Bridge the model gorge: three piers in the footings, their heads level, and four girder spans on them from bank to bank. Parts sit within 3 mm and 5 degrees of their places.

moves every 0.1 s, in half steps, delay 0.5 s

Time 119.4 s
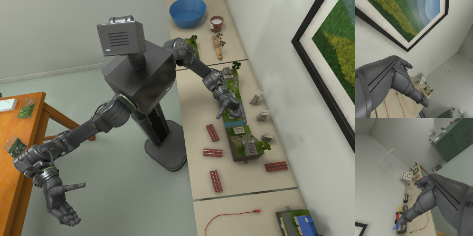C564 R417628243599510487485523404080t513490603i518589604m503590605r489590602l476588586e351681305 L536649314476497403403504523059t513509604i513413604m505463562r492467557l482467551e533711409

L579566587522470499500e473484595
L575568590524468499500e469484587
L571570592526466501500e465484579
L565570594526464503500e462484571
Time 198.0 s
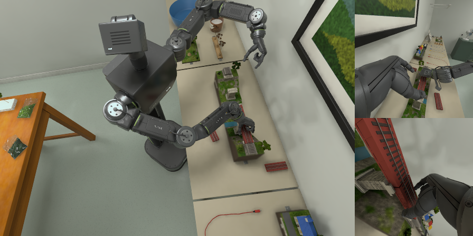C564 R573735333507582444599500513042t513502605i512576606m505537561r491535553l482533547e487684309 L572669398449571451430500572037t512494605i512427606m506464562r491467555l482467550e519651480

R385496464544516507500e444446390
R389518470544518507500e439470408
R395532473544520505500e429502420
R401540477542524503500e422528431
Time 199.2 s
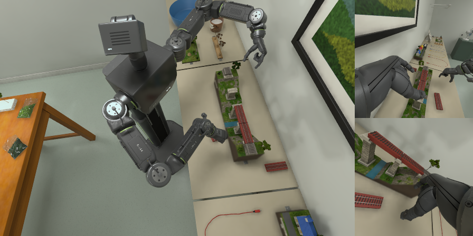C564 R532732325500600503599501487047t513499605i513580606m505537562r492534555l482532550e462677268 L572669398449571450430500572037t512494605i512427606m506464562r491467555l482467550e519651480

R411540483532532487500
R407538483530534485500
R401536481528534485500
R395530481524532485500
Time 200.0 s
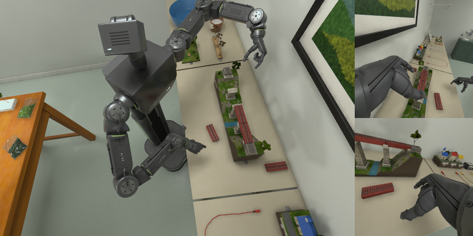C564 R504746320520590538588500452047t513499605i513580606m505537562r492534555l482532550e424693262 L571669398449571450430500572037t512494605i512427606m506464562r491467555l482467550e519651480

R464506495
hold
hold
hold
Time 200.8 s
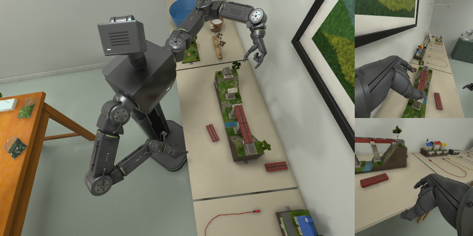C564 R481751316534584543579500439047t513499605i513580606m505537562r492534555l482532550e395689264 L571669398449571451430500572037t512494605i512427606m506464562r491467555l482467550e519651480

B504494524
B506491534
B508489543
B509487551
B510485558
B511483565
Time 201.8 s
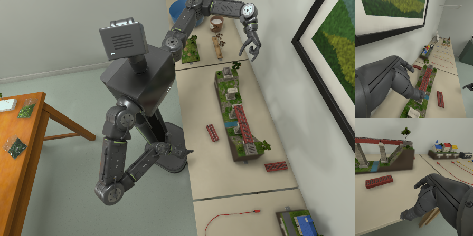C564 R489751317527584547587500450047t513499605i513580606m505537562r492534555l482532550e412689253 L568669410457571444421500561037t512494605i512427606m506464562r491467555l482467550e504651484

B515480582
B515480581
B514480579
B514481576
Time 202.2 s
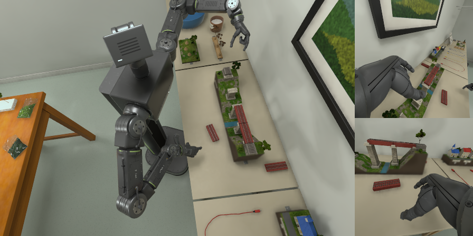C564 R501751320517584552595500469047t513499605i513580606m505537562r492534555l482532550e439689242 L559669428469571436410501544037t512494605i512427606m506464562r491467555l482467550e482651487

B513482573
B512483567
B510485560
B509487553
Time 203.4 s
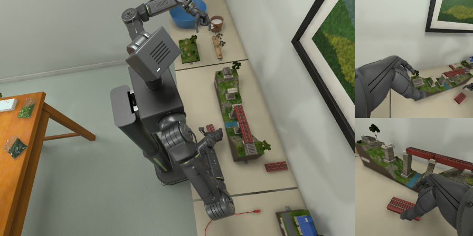C564 R530751343484584552596500529047t513499605i513580606m505537562r492534555l482532550e523689243 L517669464511571430401500485037t512494605i512427606m506464562r491467555l482467550e419651469

hold
hold
R500512496
R500526496
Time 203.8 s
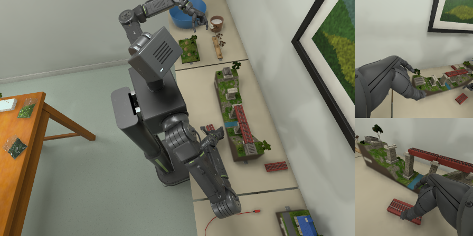C564 R532751344483584552595500532047t513499605i513580606m505537562r492534555l482532550e527689244 L514669465513571430402500482037t512494605i512427606m506464562r491467555l482467550e416651467

R500544494
R500554492500498500500
R500554494
R498546500
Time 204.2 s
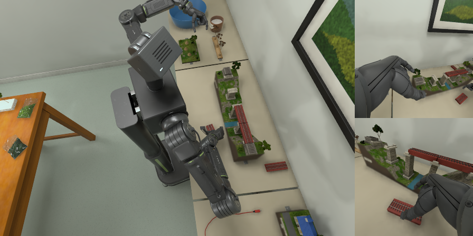C564 R531751344483584552595500531047t513499605i513580606m505537562r492534555l482532550e527689244 L514669465513571430402500482037t512494605i512427606m506464562r491467555l482467550e417651467

R498528502
hold
R498504500
hold
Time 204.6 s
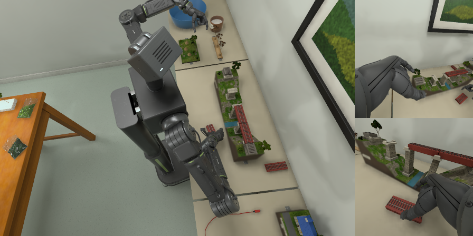C564 R532756344483584552595500531047t513499605i513580606m505537562r492534555l482532550e526692245 L514669465513571430402500482037t512494605i512427606m506464562r491467555l482467550e417651467

R498500498
hold
R498506500t500504500i500496500
R496518504
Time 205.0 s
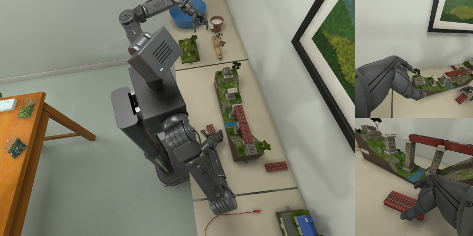C564 R532763344482584552595500532047t513499605i513580606m505537562r492534555l482532550e525695246 L514669465513571430402500482037t512494605i512427606m506464562r491467555l482467550e417651467

R492532508t500504500i500496500
R492540510t500503500i500496500
R492540512t500503500i500496500e499526522
R494534510t500503500i500496500
R496522506t500503500i500496500
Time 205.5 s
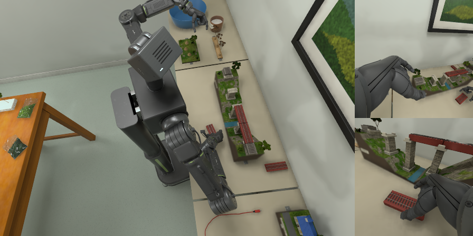C564 R532764344482584552595500532045t513500605i513579606m505537562r492534555l482532550e525695246 L514669465513571430402500482037t512494605i512427606m506464562r491467555l482467550e417651467

R496512502t500503500i500496500
Rt500503500i500496500
Rt500503500i500496500
Rt500503500i500495500
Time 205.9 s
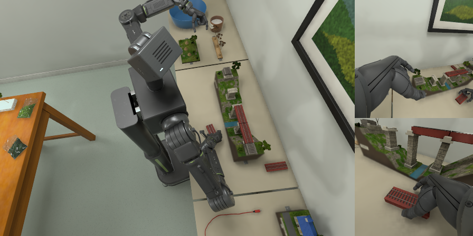C564 R531770346482584552595500532038t513504605i513573606m505537562r492534555l482532550e524699249 L514669465513571430402500482037t512494605i512427606m506464562r491467555l482467550e417651467

Rt500504500i500495500
Rt500504500i500494500
Rt500501500i500499500
Rt500507499i500493498m500500499l500500499
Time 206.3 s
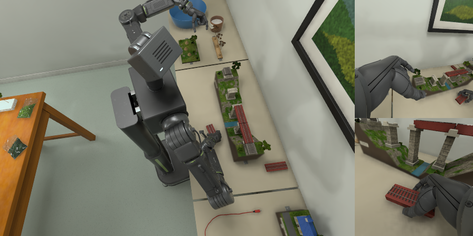C564 R530773347482584552595500532032t513508605i513568606m505537562r492534555l482532550e524701251 L514669465513571430402500482037t512494605i512427606m506464562r491467555l482467550e417651467

Rt501514498i502486497m500500497r500500497l501500498
R498496498t501519497i502482496
R498482498m500500497l501500498
R500460498t501520496i502482495m500500497r500500498l501500498
R504430504502502500500r500500498l500500498
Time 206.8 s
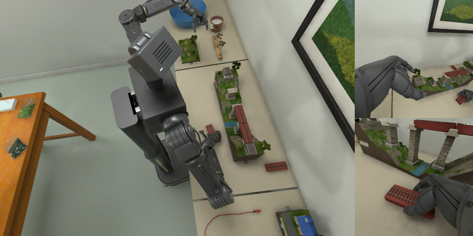C564 R530773347482584552595500532027t513511605i513563606m505537562r492534555l482532550e524701251 L514669465513571430402500482037t512494605i512427606m506464562r491467555l482467550e417651467

R510406512502504500500m500500497r500500498l500500498
R523390527502506500500e534470503
R535386543500508500500t502519497m500500498r500500498l500500498e547476518
R548388556500510500500m500500498r500500498l500501498e555486538
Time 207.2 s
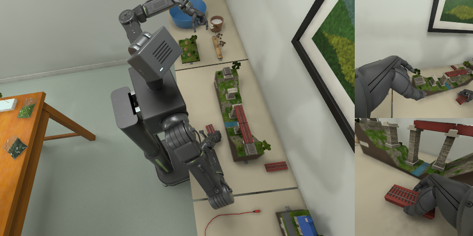C564 R530773347482584552595500532025t513512605i513562605m505537560r492534553l483532548e525701251 L514669465513571430402500482037t512494605i512427606m506464562r491467555l482467550e417651467

R554392566500510500500e558492552
R561398574500512500500e560498564
R563404576502512500500i502482496m500501499r500501499l500501499e559498576
R565412580502512500500e561496586
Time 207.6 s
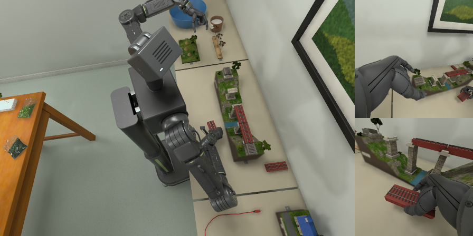C564 R532758349484584552595500530024t512513604i513562605m505537556r492534550l482533546e527696249 L514669465513571430402500482037t512494605i512427606m506464562r491467555l482467550e417651467

R567418586500512500500e559494594
R573432592500512498500e555494602
R573450598500512498500i502481495r500501499l500501500e546496607
R571480594e533500599
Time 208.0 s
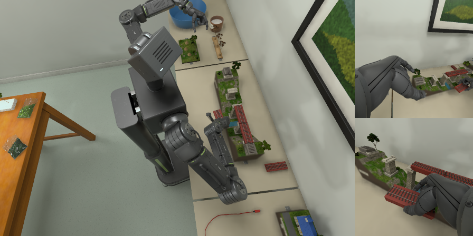C564 R542740360487584553597500524024t513512605i513562605m505537554r492534549l482533544e537694257 L514669465513571430402500482037t512494605i512427606m506464562r491467555l482467550e417652467

R561506584502506500500e519506585
R542526557e506512556
R523534529e497514530
R508528508
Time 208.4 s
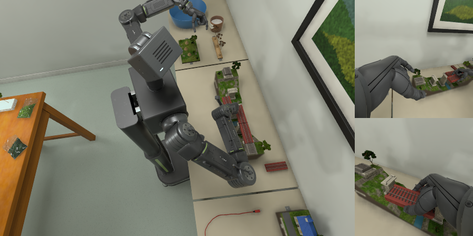C564 R554726375490584554599500517025t513513605i513562605m505538553r492534548l482534543e547694272 L514669465513571430402500482037t512494605i512427606m506464562r491467555l482467550e417651467

R502516498
hold
R498502498
hold
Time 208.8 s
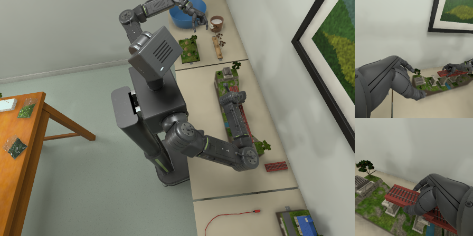C564 R565725390492584554599501513025t513512605i513562605m505538553r492535547l482535543e552694287 L514669465513571430402500482037t512494605i512427606m506464562r491467555l482467550e416651467

hold
hold
R498504496498502500500
R500510496
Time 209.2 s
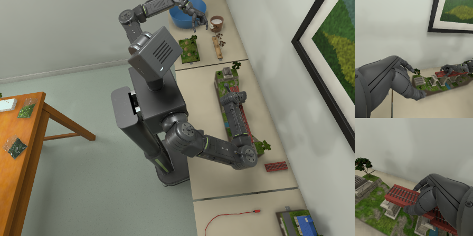C564 R566729391493583555599500513025t513512605i513562605m505538553r492535547l482535543e551696288 L514669465513571430402500482037t512494605i512427606m506464562r491467555l482467550e416651467

R500518496
R500522498498500500500
R498522498
R498520498
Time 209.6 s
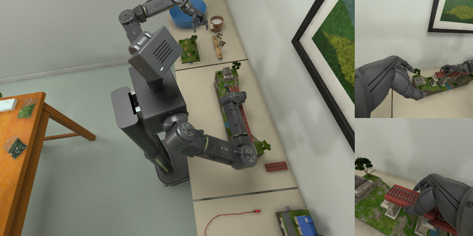C564 R566729391493583555599500513025t513512605i513562605m505538553r492535547l482535543e551696288 L514669465513571430402500482037t512494605i512427606m506464562r491467555l482467550e416651467

R498514496
R498510496
hold
hold
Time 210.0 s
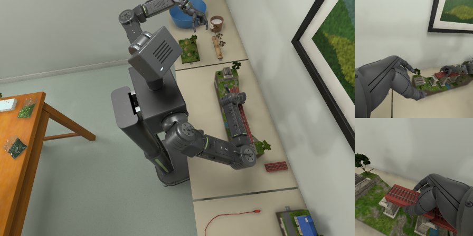C564 R566732391493584554599500512025t513512605i513562605m505538553r492535547l482535543e551697288 L514669465513571430402500482037t512494605i512427606m506464562r491467555l482467550e416651467

hold
hold
R500500498t501510499i501490499
Rt499500500i500499500
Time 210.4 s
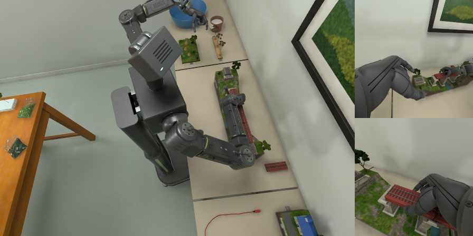C564 R566735391493584553599500512025t513512605i513562605m505538553r492535547l482535543e550698288 L514669465513571430402500482037t512494605i512427606m506464562r491467555l482467550e416651467

Rt500499500i500501500
R498500496t500499500i500501500
Rt500498500i500502500
Rt500498500i500502500
Rt500493500i500508500m500499503r500500502l500499502
Rt500496500m500500505r500499503
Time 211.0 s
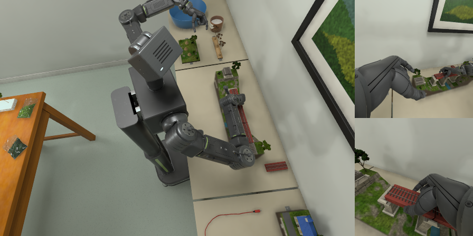C564 R566735391493584553599500512026t513512605i513563606m505538553r492535547l482535543e550698289 L514669465513571430402500482037t512494605i512427606m506464562r491467555l482467550e416651467

Rm500500505r500499506l501498505
R500488494498498502500t500497500i500505500m500500505l500500503
R502468488496494502500t500493500i500508500m500499504l500500503
R503442478492488504500m500499503r500500502e525454483
R507416468488480508500e535432475
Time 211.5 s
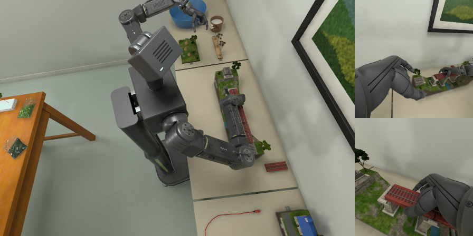C564 R566736391493584553599500512032t512508605i513568606m505538554r492535547l482535543e550698288 L514669465513571430402500482037t512494605i512427606m506464562r491467555l482467550e416651467

R509394458482474509500m500500501r500500502l501499502e539414469
R512382450480468511500e537404465
R516380443476464509500e533396461
R522386433474462509500e527384457
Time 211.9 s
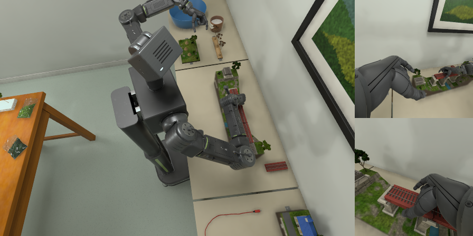C564 R566734390492585552599501513042t512502605i513576606m505537560r492534553l482534548e550697288 L514669465513571430402500482037t512494605i512427606m506464562r491467555l482467550e416651467

R530400425474460505500e514392453
R539420415474460503500e502404446
R549446408474460501500e492424444
R555470404474460499500e488444452
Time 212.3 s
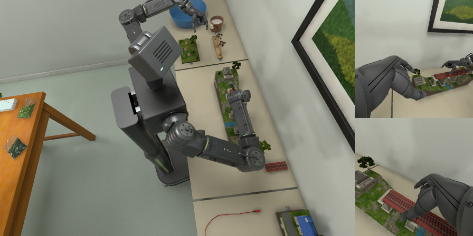C564 R567718384482588543596507526047t512498605i513580606m505536562r492534555l482533550e556685283 L514669465513571430402500482037t512494605i512427606m506464562r491467555l482467550e416651467

R557490404476460497500
R557504406476460493500
R555514410476460491500e487478470
R553520412478460487500e487480472
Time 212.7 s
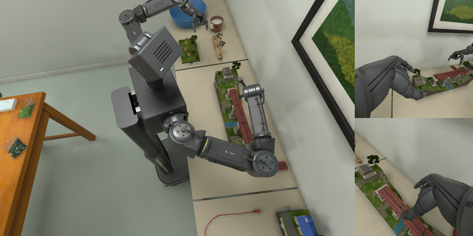C564 R572702372471593524588516545047t512498605i513580606m505536562r492534556l482533550e559667275 L514669465513571430402500482037t512494605i512427606m506464562r491467555l482467550e416652467

R553524414477460485500e487486474
R551528414479460483500e487498476
R549530418481460483500e485504474
R547534418483460481500e483508473
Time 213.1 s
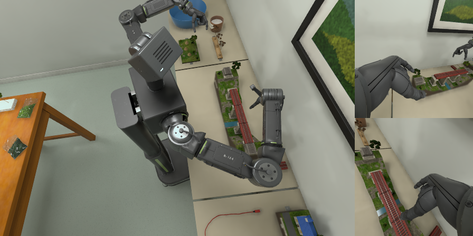C564 R581699355469595503576522561047t512498605i513580606m505536562r492534556l482533550e557660266 L514669465513571430402500482037t512494605i512427606m506464562r491467555l482467550e416652467

R545538420485460478500e483506473
R545542418485460476500
R543544421487460474500
R541548421489460474500
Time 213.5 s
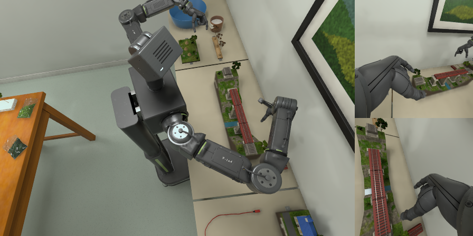C564 R591703340478596484562526574047t512498605i513580606m505536562r492534556l482533550e554657261 L514669465513571430402500482037t512494605i512427606m506464562r491467555l482467550e416651467

R539552421491462474500
R537556421493462472500
R535564423497462472500
R532572425499462472500
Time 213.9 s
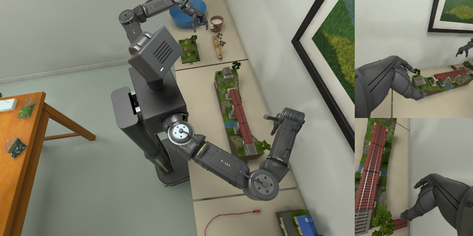C564 R599709326495596472546527585047t512498605i513580606m505536562r492534556l482533550e551658256 L514669465513571430402500482037t512494605i512427606m506464562r491467555l482467550e416652467

R528582427501462470500
R522590431503462470500
R512602440505464468500
R502612450507464470500
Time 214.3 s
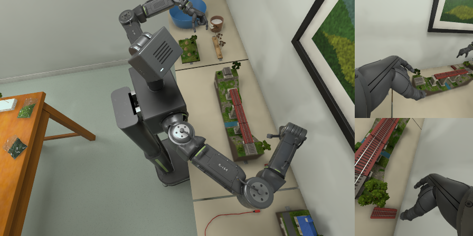C564 R607718313516593468529526592047t512498605i513580606m505536562r492534556l482533550e546661250 L514669465513571430402500482037t512494605i512427606m506464562r491467555l482467550e416652467

R493620460509466470500
R485622468509468472500
R485612476509474474500
R491592484507480480500
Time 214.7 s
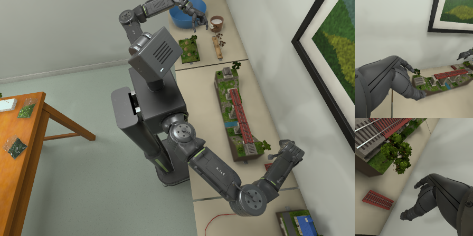C564 R613731301538589475512522597047t512498605i513580606m505536562r492534556l482533550e541665245 L514669465513571430402500482037t512494605i512427606m506464562r491467555l482467550e416652467

R498564490506486486500
R498534496
hold
hold
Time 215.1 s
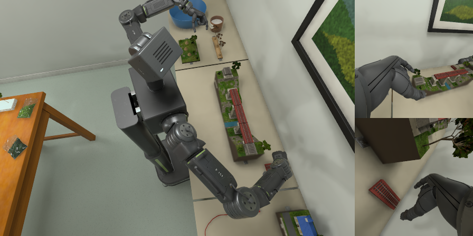C564 R614748295554583487497517598047t512498605i513580606m505536562r492534556l482533550e537673244 L514669465513571430402500482037t512494605i512427606m506464562r491467555l482467550e416652467

R498500500
hold
hold
hold
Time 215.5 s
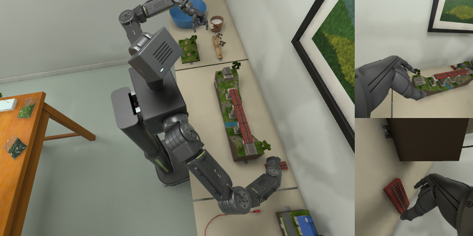C564 R613763293564577497488514598047t512498605i513580606m505536562r492534556l482533550e534684246 L514669465513571430402500482037t512494605i512427606m506464562r491467555l482467550e417652467

hold
R498498500
R498498502
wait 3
R504512498500500498500t500501500i500499500
R510526498t500504500i500496500
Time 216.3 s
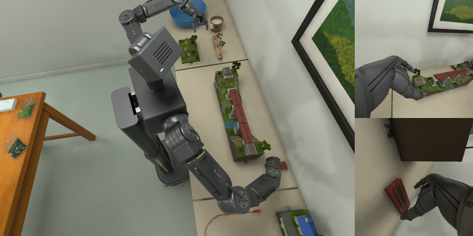C564 R613764293564576498487514598047t512498605i513580606m505536562r492534556l482533550e534684246 L514669465513571430402500482037t512494605i512427606m506464562r491467555l482467550e417652467

R516538499
R520540499t500503500i500497500
R518536499t500503500i500497500
R512528498t500503500i500497500
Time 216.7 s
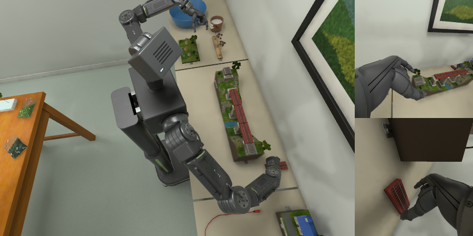C564 R613764293565576498487514598047t512498605i513580606m505536562r492534556l482533550e534684246 L514669465513571430402500482037t512494605i512427606m506464562r491467555l482467550e417652467

R504516498i500497500
Rt500503500i500497500
Ri500497500
R500500498t500503500i500497500
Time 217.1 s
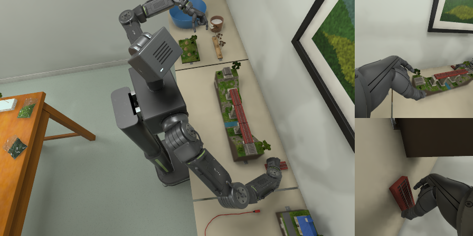C564 R616770293565576498487514598041t513502605i513576606m505536562r492534556l482533550e535689250 L514669465513571430402500482037t512494605i512427606m506464562r491467555l482467550e417652467

Rt500503500i500496500
hold
Rt500503500i500496500
Rt500503500i500495500
Rt500504500i500495500
